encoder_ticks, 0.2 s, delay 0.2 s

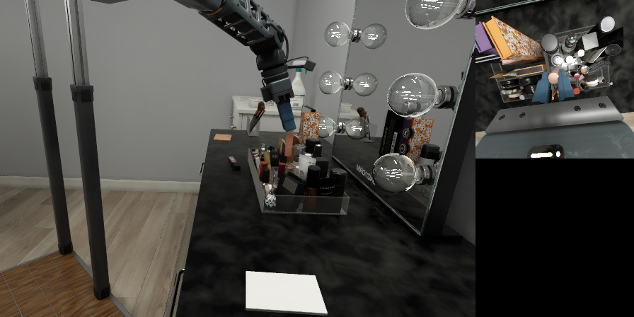R joints -14 82 -103 86 63 -67 -117, 713 533 173, 26 23 -94, 70 -72 2, 18. Torso joints 417. Camera 1122 -133 311, -63 72 -30, 74 67 5
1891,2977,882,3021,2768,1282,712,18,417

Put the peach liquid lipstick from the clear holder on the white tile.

1975,3012,898,3088,2794,1249,724,12,416
